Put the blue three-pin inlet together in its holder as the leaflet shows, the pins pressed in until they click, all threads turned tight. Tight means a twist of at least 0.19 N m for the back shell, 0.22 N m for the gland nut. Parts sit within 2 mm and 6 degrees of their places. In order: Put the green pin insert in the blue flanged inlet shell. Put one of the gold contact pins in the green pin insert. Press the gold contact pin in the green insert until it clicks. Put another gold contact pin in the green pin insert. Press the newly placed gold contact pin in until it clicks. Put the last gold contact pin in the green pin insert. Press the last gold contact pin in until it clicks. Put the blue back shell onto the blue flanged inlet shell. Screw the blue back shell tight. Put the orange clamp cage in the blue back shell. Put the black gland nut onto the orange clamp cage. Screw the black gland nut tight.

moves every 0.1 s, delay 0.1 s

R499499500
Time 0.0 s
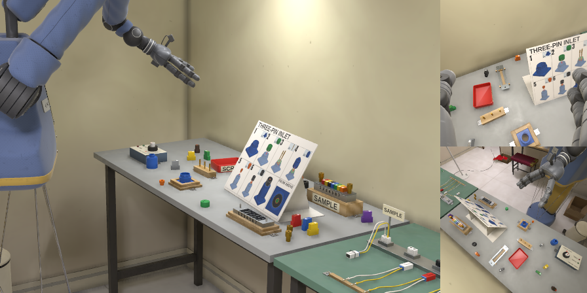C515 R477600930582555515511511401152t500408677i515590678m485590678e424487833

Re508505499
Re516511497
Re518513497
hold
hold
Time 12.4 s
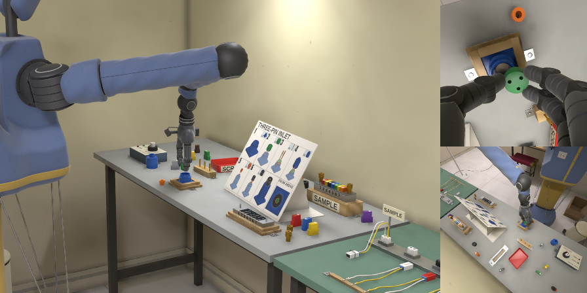C515 R471688925496598520479479596021t500479675i515522677m485523678e510569812

R500504487503500498500
R500505488503500499500
R499504496
R498504500
R498503501
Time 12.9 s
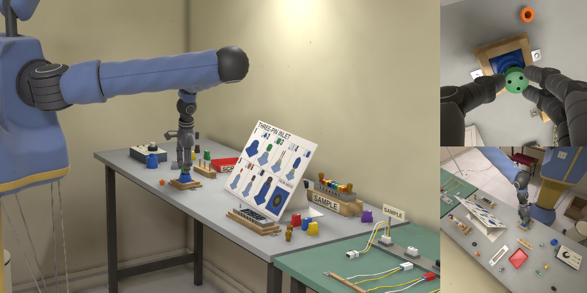C515 R471691921497597524479476595021t500479675i515522677m485523678e511572806

R499501498
R500499496499500499500
R499498498496500499500
R498498502492500498500
R497499505489500497500
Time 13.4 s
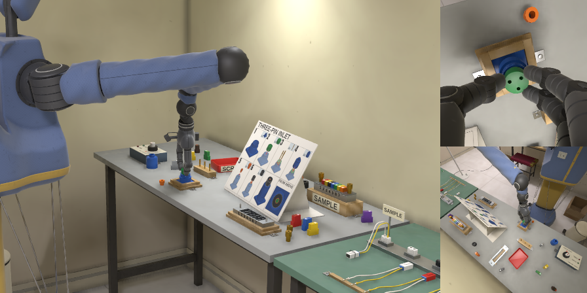C515 R471692920497598520479480596021t500479675i515522677m485523678e510571811

R498500505489500497500
R498501503492500498500
R498502501496500499500
R499505499
R499507499
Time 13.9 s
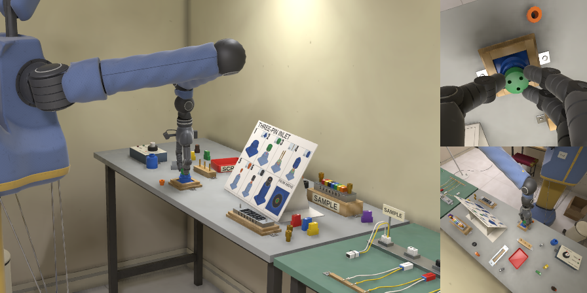C515 R471692921501600507478493597021t500479675i515522677m485523678e509568822

R499507500t500528487m500474490
hold
R499505500t500530486m500476491e500501501
R499503499
R498501499500500500500
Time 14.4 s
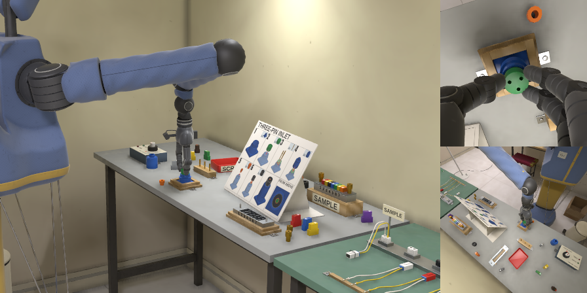C515 R471692921501600507478493597021t500479675i515522677m485523677e508567823

R498500499501500500500
hold
R499500500
hold
hold
R499499500
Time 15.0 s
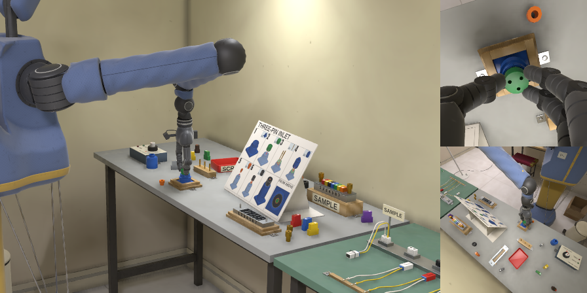C515 R471692921500600508478492597021t500479675i515522677m485523678e509567822

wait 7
Rt500528487i500478491m500477491
Rt500514495i500489497m500488497
R498500500t500499500i500500501m500500501
Rt500499500i500501500m500501500
R498501500t500498500i500503500m500503500
Rt500497499i500504499m500503499
Rt500494500i500505500m500505500
R499497501t500494501m500504500
